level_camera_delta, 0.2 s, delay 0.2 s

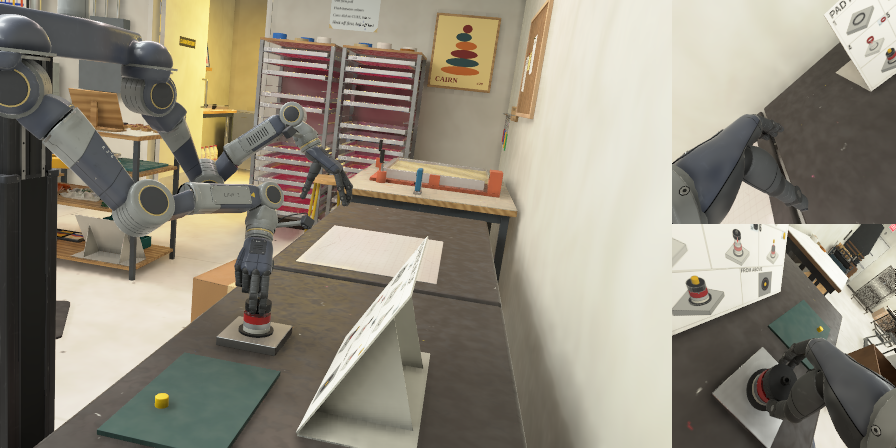R -117 462 1246, 0 100 0, 3 0 -100, 54, tips 16 12 124, 24 81 125, 6 81 125, -10 43 56, -22 42 51. L -1 283 1609, 0 100 0, -96 0 27, 96, tips 15 12 123, 21 -106 124, 4 -106 125, -13 -107 122, -28 -104 102. Base. Camera 1286, 2 21 98, 99 -11 0

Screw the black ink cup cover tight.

R499500500500411500509t500496500i500505500m501505500r500498505l501497505 L500500500500500500500 B500500500
